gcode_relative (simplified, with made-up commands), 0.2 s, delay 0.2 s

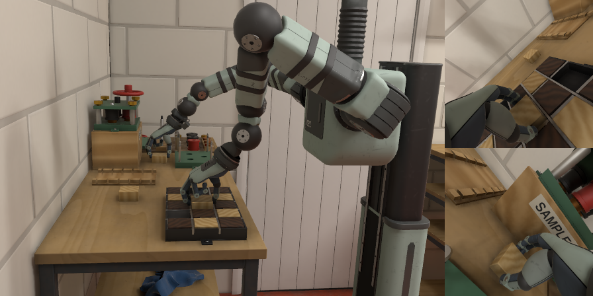R 529 -508 27, 0 -1 -100, 100 -4 0, 48, tips 13 9 105, 20 69 106, 5 69 105, -9 34 52. L 412 35 43, 0 -18 -98, -100 1 0, 47, tips 12 -10 104, 20 -70 106, 6 -69 105, -9 -36 48. Base. Camera 489 1058 404, -12 -97 -22, -99 11 3

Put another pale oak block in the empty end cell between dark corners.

T1 G91 G1 X0.5 Y0.1 Z8.7 A0.0 B0.0 C0.0 S32.2
T2 G91 G1 X0.0 Y0.0 Z0.0 A0.0 B0.0 C0.0 S32.8
T2 M100 (thumb) -0.6 11.0 1.8
T2 M100 (index) 0.6 -5.2 0.4
T2 M100 (middle) 0.3 -6.6 2.2
